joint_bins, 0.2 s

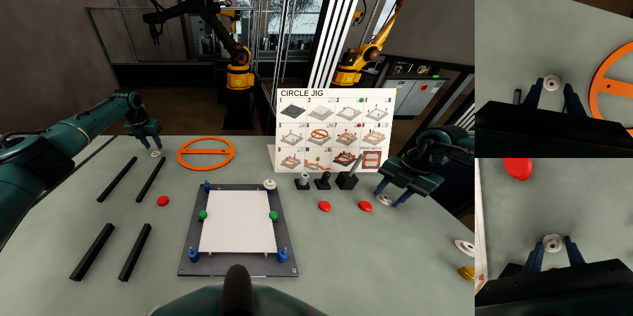R joints 105 77 -113 94 -87 82 -104, 429 -465 866, 0 0 -100, -87 -49 0, 41. L joints 86 29 -75 36 76 -82 5, 672 353 896, 21 0 -98, -1 -100 0, 41. Torso joints 323. Base. Head 0 38. Camera 115 0 1264, 79 0 -61, 0 -100 0

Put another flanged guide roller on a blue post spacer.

128 128 128 128 128 127 128 2 128 128 128 128 128 128 128 95 128 128 128 128 128 128
